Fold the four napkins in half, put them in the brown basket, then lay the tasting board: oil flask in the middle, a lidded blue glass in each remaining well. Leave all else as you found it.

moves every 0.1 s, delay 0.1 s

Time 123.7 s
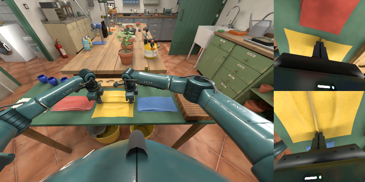C545 R488621346500600500499500600003e554557310 L436622345500600500499500600002e391572285 E500545

R500483500 L500483501
R500482501 L500482500
R500482501 L500481500
R500482501 L500481501
R500481502 L500482502
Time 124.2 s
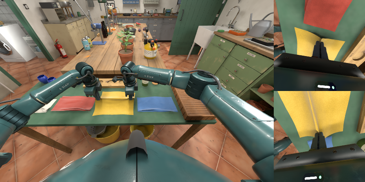C545 R488611346500600500499500600003e555552311 L436612346500600501498499600002e391569287 E500545

R500481503 L500481503
R500480505 L500480504e500488507
R500480506 L500479506e500483509
R499479509 L500479509e502484509
R499479511 L500480511e504484510
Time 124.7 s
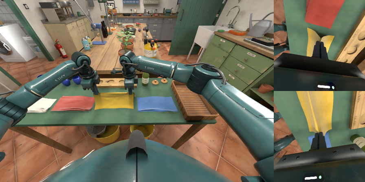C545 R488599349500600500499500600003e553546312 L436600348500600501498499600002e391561291 E500545

R500482512 L500482512e504482510
R500485513 L500484513
R500489514 L500489513
R500493514 L500494514499500500500
R500496515 L500496515
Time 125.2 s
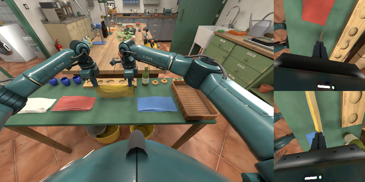C545 R488591356500600500499500600003e548542312 L436592355500600500498500600002e395555296 E500545

R500497516 L500497516
R499498516 L499498516
R500499516 L500498516
R500499516 L500498516
R500499516 L500499516501500500500
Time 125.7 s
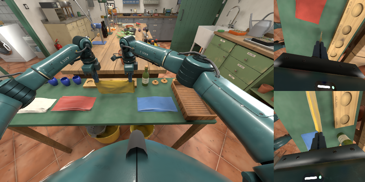C545 R488590364500600500499500600003e540540311 L436591364500600499499501600002e401552301 E500545

R499499514 L500500514
R499500511 L500500511
R500500507 L500500507
R501500504 L500500504
R500500502 L500500502
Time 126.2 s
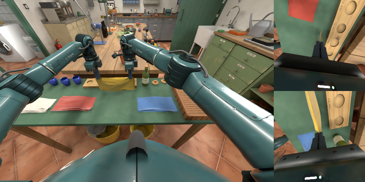C545 R488589370500600500499500600003e530538308 L435591370500600500498500600002e405551303 E500545

L500500501
hold
hold
hold
hold
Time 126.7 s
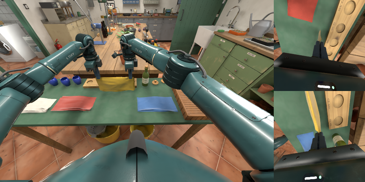C545 R488589371500600500499500600003e530538308 L435590370500600500499500600002e405551303 E500545

hold
hold
hold
hold
hold
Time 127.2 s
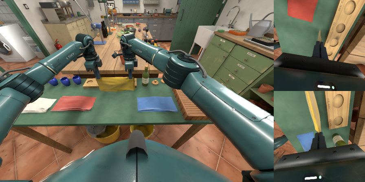C545 R488589371500600500499500600003e530538308 L435590370500600500498500600002e405551303 E500545

hold
hold
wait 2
R500502500 L500502500
R500505500 L500504499
R500508498500501499500 L500508497
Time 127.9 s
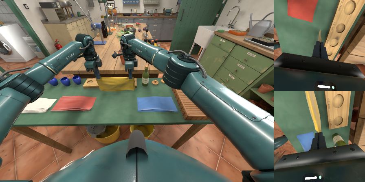C545 R488590371500600500499500600003e530539308 L435591370500600500498500600002e405551303 E500545

R500510496 L500510495
R499510494501500500500 L500510493
R500509491 L500509491501500500500
R500507488501500500500 L500508488502500500500
R500506486502500500500 L501506486502501500500
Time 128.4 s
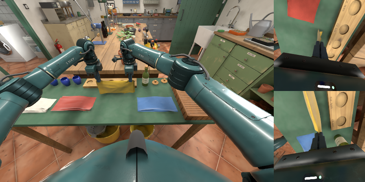C545 R488595366501600502499498600003e539542311 L436596366500600502499498600002e401555300 E500545

R500505484502500501500 L500505485502500500500
R501504485502500501500 L500504485
R500504486502500500500 L500504485502500500500
R500503485502500500500 L500503486
R500503485 L500503485502500499500
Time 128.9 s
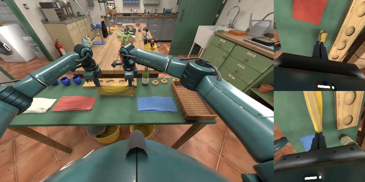C545 R488598358500600506499494600003e550545312 L436599357500600506499494600002e394558294 E500545

R500503486501500500500 L501503485502500499500
R500503485502500500500 L500503486502500500500
R500503486503500500500 L500503487502500500500
R500505487503500500500 L500504486503500500500
R500506486504500500500 L500506486504500500500
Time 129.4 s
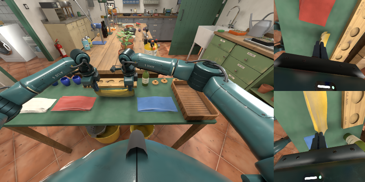C545 R488599351500599510500490599003e556546312 L436600350500599510499490599002e387560288 E500545

R500506487504500500500 L500506487504500500500
R501506487504500500500 L500507487504500500500
R500507487504500500500 L500507488504500500500
R500507488504500500500 L500508488504500500500
R500508489505500500500 L500508488505500500500
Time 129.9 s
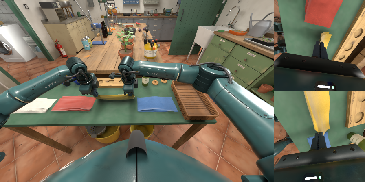C545 R488603344500598518499482598003e560548312 L436604343500598518499482598002e382562281 E500545

R500509489505500500500 L500509489505500500500
R500510489504500500500 L500510490504500500500
R500510490504500500500 L501511490504500500500
R500510490505500500500 L500511490505500500500
R500510490505500501500 L500511490505500500500
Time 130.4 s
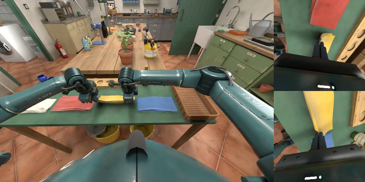C545 R488608338500596527500473596003e562550311 L436609337500596527499473596002e378563274 E500545

R500511491505500500500 L500511491504500500500
R500512492504500500500 L501511492504500500500
R500512492504499500500 L500512492505500500500
R500511492505500500500 L500512492505500500500
R500511493504500500500 L500511493504500500500
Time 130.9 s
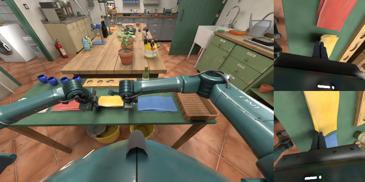C545 R488615333500593537500463593003e562553311 L436616332500593537499463593002e375565268 E500545

R500510494503500500500 L500510495503500500500
R500507496503500500500 L500507496502500500500
R500505497 L500505497502500500500
hold
hold
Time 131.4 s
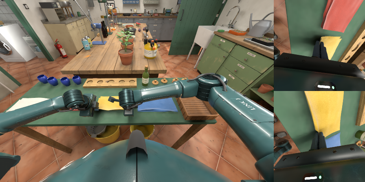C545 R488619331500591541499459591003e562556310 L436620330500591541499459591002e374565266 E500545

hold
R500500500500500500517 L500500500500500500518
hold
hold
hold
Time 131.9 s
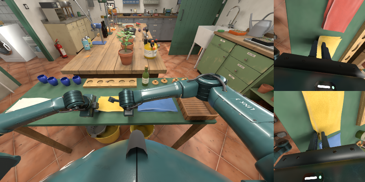C545 R488619331500591540499460591020e562556310 L436620330500591541499459591020e374565266 E500545

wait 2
R500499500 L500499500
R500498499 L500498499
R500495497 L500495497
R500492496 L500492495
R500490495 L500490494
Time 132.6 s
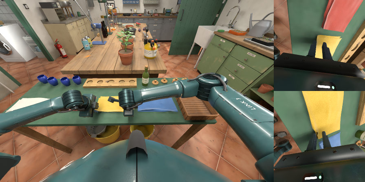C545 R488617330500591540499460591020e562555310 L436618329500591541499459591020e374565265 E500545

R500488493 L500488493
R500486493 L500486493
R500485494 L500485494
R501485496499500500503 L501485496498500500503
R502485498497500500500 L503485498496500500500e501493508
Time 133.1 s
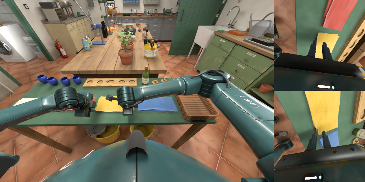C545 R488609327500592540499460592022e563551311 L436610326500592540499460592023e372562265 E500545

R507485500495500500504 L507485501495500500504
R512485502493500500500 L512486502493500500500
R517487503492500500505 L517487502492500500504
R520490503492500500500 L520489503492500500500
R522494503493499500500 L522493503493500500500
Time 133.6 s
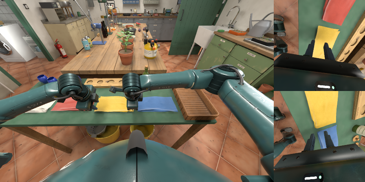C545 R497601327499596527499473596031e571547310 L445602327500596526499474596031e379562276 E500545

R523498502494500500500 L523497502494500500500
R526500501495500500500 L526500501495500500500
R530501501495500500500 L530501502496500500500
R534501502496500500500 L534502502496500500500
R537502502496500499500 L537502502496500500500
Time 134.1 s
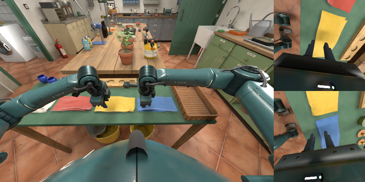C545 R511601328499598519499481598031e586547306 L459602328500598518499482598031e392566289 E500545

R539502502496500499500 L539501502496500500500
R541502501495500500500 L541502501496500500500
R541503501495500500500 L541503501496500500500
R540503501496500500500 L540502501496500500500
R539503501496500499500 L539503501496500500500
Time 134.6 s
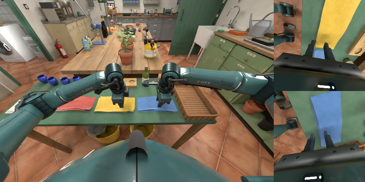C545 R533603329499599511499489599031e603547295 L481604328499599510499490599031e413569301 E500545

R537504501495500499500 L537503501496500500500
R534504501495501499500 L533503501496500499500
R529504500496501500500 L529504500496500499500
R524505500496500500500 L524505499496501500500
R518506500496500500500 L518505500496501500500
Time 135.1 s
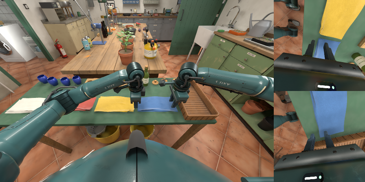C545 R550605329499600502499498600031e613546286 L498606328499600502499498600031e430570306 E500545

R513509500 L512508500
R509513500 L509513500
R507516500500500499500 L507517500
R506519500 L506519500
R504518500 L504518500
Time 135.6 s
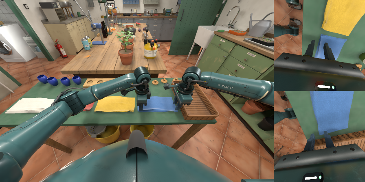C545 R556612329500600500499500600031e615549283 L504613329499600500499500600031e434572305 E500545

R502515500 L502516500
R501511500 L501512500
R500507500 L500507500
R500504500 L500503500
hold
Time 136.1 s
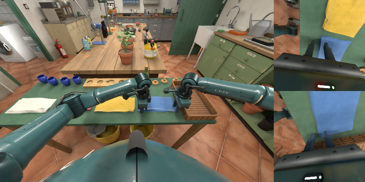C545 R556618329500600500499500600031e615551283 L504619328500600500499500600031e434575304 E500545

hold
hold
R500502500 L500502502
R500504500 L500505505
R500507500 L500507505
R500509500 L500509503
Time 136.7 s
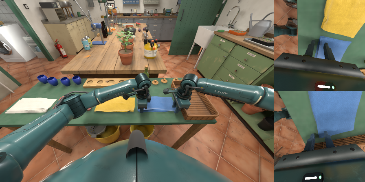C545 R556620329500600500499500600031e614552283 L504621330500600500499500600031e435575304 E500545

R500508500 L500509501
R500505501 L500506500
R500504500 L500503500
R500503500 L500502500
R500503500 L500503500
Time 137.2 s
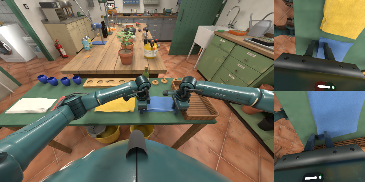C545 R556623329500600500499500600031e614553283 L504624330500600500499500600031e435576303 E500545

L500503500
R500503500 L500503500
L500504500
hold
L500503500
R500503500499500500497 L500503500499499500497
R500503501 L500503501
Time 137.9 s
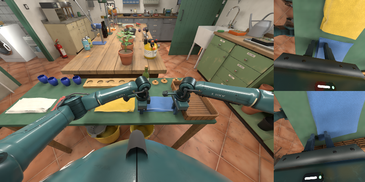C545 R556623329500600501499499600031e614553283 L504624331500600501499499600031e435576303 E500545

R500503502499500501494 L500503502499500500495
R500502502 L500503502
R500502501499499500496 L500502501499500500496
R500503502 L500503502
R500503502500500500494 L500503502499500500494
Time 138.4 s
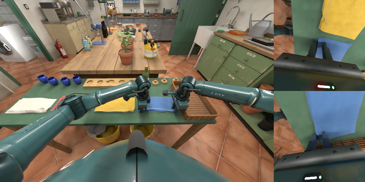C545 R556623330500600500499500600020e614553284 L504624332500600500499500600020e435576303 E500545

R500503503 L500502503
R500502502499500500497 L500503502499500500497
R500503503 L500503502
R500503503500500500494 L500503503500500500494
R500502503500500500495 L500502504500500500494
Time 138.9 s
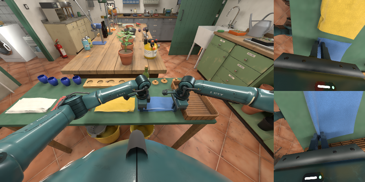C545 R556623332500600500499500600008e613554285 L504624333500600500499500600008e436576304 E500545

R500503503 L500503503
R500502504 L500503503
R500502504 L499503504
hold
R501503502
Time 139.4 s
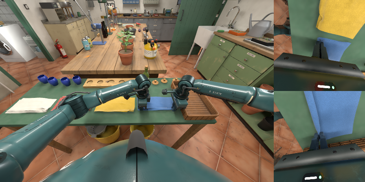C545 R556623333500600500499500600007e612554285 L504624334500600499499501600003e436575304 E500545

L499502502
hold
R501502502 L499503502
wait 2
R500501502 L499502502
R500498502 L499499503
R501494503 L499495503
R501490503 L500490503
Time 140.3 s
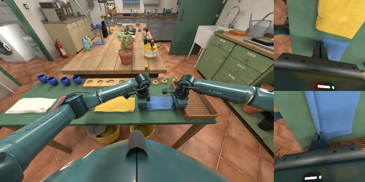C545 R556622333500600500499500600007e612553285 L504623334500600499499501600003e436575304 E500545

R500487503 L500486503
R500485504 L500485504
R500483506 L500483505
R500481507 L500481506
R500481507 L500481507
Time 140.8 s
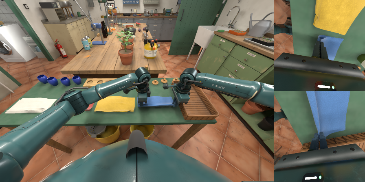C545 R556613336500600500499500600007e612550286 L504614337500600500499500600002e437570306 E500545

R500481508 L500481508
R499482510 L500482509
R499482513 L500482511
R500483515 L500483512
R500483516 L500483513
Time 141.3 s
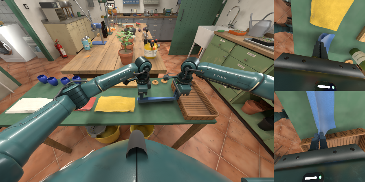C545 R556602343500600500499500600007e610546289 L504603343500600499499501600002e439564309 E500545

R499484515 L500484513501500500500
R500484515 L500484513
R500483514 L500483512
R500482512 L500482510
R500483509 L499482508
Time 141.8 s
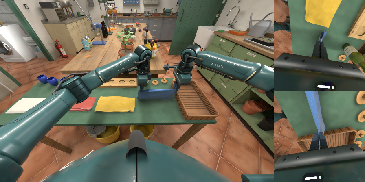C545 R556592350500600500499500600007e606543293 L504594349500600500498500600002e442557311 E500545

R500482507 L500482507
R500481506 L500481505e503485503
R500481505 L500481504e500481503
R500482504 L499482504e498482502
R500484503 L500484503e500483502
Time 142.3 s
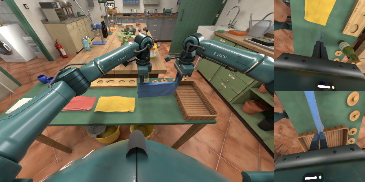C545 R556583353500600500499500600007e604539295 L504584352500600500498500600002e443549312 E500545

R500486502 L500486502e501485502
R500488501 L500489501e500489501
R500492500 L500492501e498490500
R500495500 L500495501e498491500
L500498500
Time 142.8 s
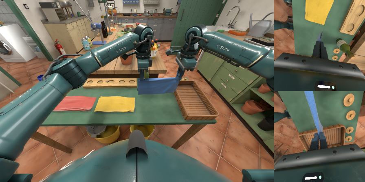C545 R556578353500600500499500600007e603536296 L504579352500600500498500600002e443542313 E500545

hold
hold
hold
hold
hold
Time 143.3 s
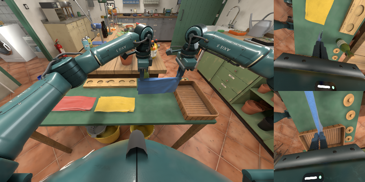C545 R556578353500600500499500600007e603536296 L504579352500600500498500600002e443542313 E500545

hold
hold
hold
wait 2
B501497498
B504493494
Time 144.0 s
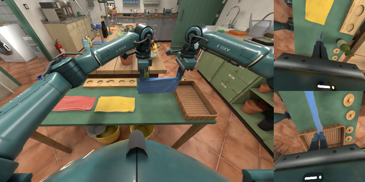C545 R556578353500600500499500600007e603536296 L504579352500600500498500600002e443542313 E500545

B507488489
L501500501500501500500 B509484485
B511480481
B513475478
B515472475
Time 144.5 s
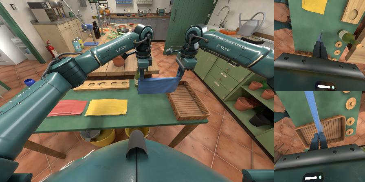C545 R556578353500600500499500600007e603536296 L504579353500600500499500600002e443542313 E500545

L501501500 B517469472
B518467469
B519465468
B519464467
B519463467
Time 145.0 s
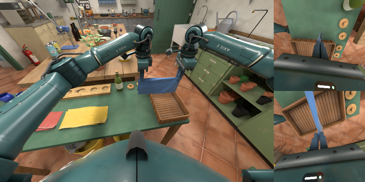C545 R556578353500600500499500600007e603536296 L504579352500600500499500600002e443542313 E500545

B519462466
B519464467
B519465469
R499499500 B518467470
B516470472
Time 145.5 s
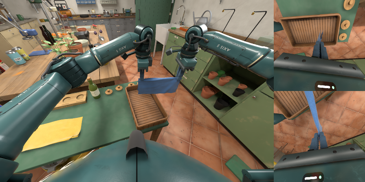C545 R556578353500600500499500600007e603536296 L504579352500600500499500600002e443542313 E500545

B514473475
B513476479
B511480482
B508485486
B506489490
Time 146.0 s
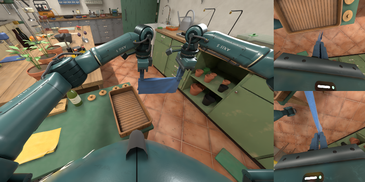C545 R556578353499600500499500600007e603536296 L504579352500600500499500600002e443542312 E500545

B504494494
hold
hold
hold
hold
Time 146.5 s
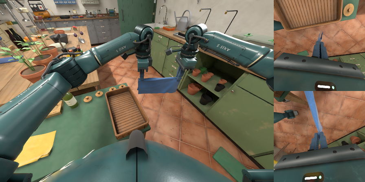C545 R556578353500600500499500600007e603536296 L504579352500600500499500600002e443542313 E500545

hold
hold
hold
hold
hold
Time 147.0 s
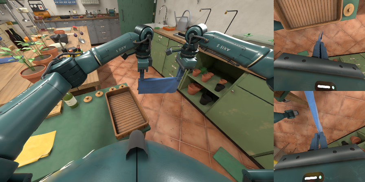C545 R556578353500600500499500600007e603536296 L504579352500600500499500600002e443542313 E500545

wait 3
R499500499500501500500 L499500501500501500500
R499501497500503500500 L499499502500502500500
R498501494500506500500 L498499504500505500500
R497500492500508500500 L497500506500508500500
R495500491500510500500 L496501508500510500500
R493500489500511500500 L495500509501511500500
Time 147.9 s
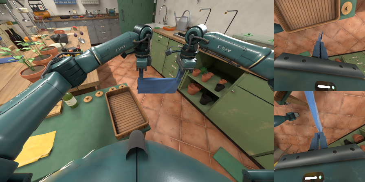C545 R555578350500600500509500600007e604536295 L503579355500600500509500600002e443541313 E500545

R491500487500512500500 L495500509501512500500
R490501486501513500500 L496501509501513500500
R490501487501513500500 L496501510501513500500
R490501487500513500500 L496501509501513500500
R488501487500513500500 L497501509500513500500
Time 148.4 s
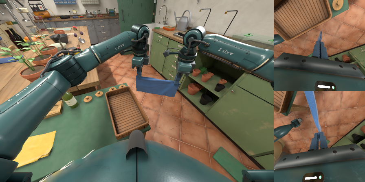C545 R549578343500600501532499595007e605537294 L500579360500600501532499595002e443540313 E500545

R487501487500513500500 L497501508500513500500
R487501487500512500500 L497501508501512499500
R487502487500512500500 L497502507501512499500
R486502487501512500500 L498502507501513500500
R485502488501512499500 L499502506501513500500
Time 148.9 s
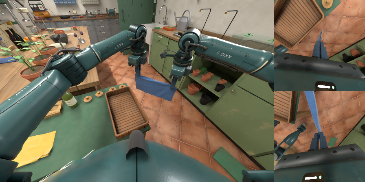C545 R542579336501600502554498584007e604537295 L499580364501600502554498584002e445539313 E500545

R485502488500513499500 L499502505501512500500
R485502488500512500500 L498503505501512499500
R484503488500512500500 L499503505501512499500
R484503489500512500500 L499503504500511499500
R484504489501511500500 L500504503500511500500
